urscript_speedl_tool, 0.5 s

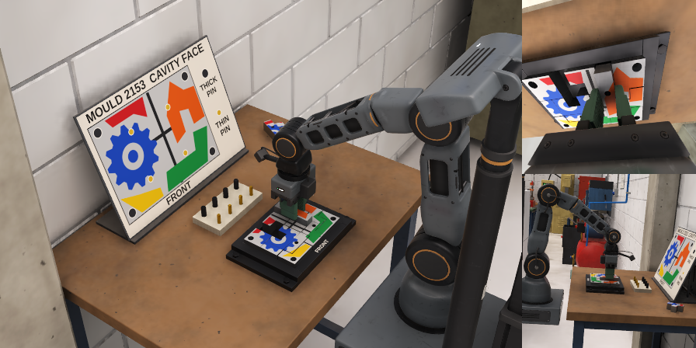R 48 1104 1290, -1 100 1, 59 0 81, 21. Base. Camera 1165, -1 62 79, 100 2 0

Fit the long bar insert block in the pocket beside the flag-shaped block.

speedl(in_tool([0.002, -0.002, 0.019, 0.00, 0.00, 0.00]), a=5)
rq_move(227)
set_base([0.000, 0.000, 0.000])
